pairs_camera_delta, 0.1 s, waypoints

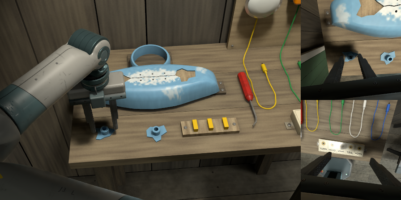R 543 -41 836, 2 66 76, 100 -7 3, 128. L -120 65 917, 2 65 76, 99 -14 9, 46. Camera 770, -2 -65 -76

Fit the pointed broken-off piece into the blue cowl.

R: position x=+0 y=+0 z=+0 rotation rx=+0.0 ry=+0.0 rz=+0.0 | L: position x=+0 y=+11 z=+12
